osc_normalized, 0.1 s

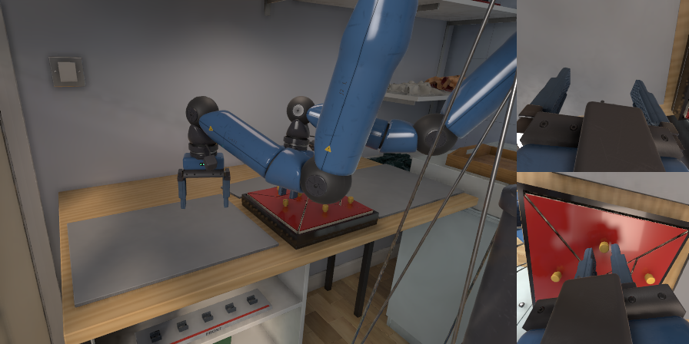R 378 230 84, -9 13 -99, 81 59 1, 26. L 358 462 86, 0 0 -100, -15 -99 0, 94. Base. Camera -404 554 438, 90 -27 -33, -28 -96 3

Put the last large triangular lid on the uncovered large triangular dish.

[0.009, -0.122, 0.009, -0.017, 0.007, -0.038, -0.40, 0.000, 0.000, 0.000, 0.000, 0.000, 0.000, -1.00, 0.000, 0.000, 0.000]
